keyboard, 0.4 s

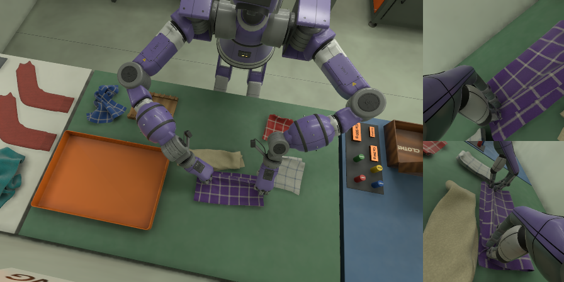R -12 949 242, 0 100 0, 87 0 -49, 0, tips 14 41 125, 21 55 126, 4 51 125, -13 52 122. L 204 949 195, -1 100 -4, 23 4 97, 1, tips 15 -37 124, 21 -52 126, 4 -54 125, -13 -52 122. Base. Camera 971, 2 93 38, 100 -2 0

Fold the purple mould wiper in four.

R> a3 r2 w2 z27 thumb 0 -10 0 index 0 7 -1 middle 0 10 -1 ring 0 8 0 L> r1 w3 z26 thumb 0 8 1 index 0 -9 0 middle 1 -7 0 ring 1 -7 -1
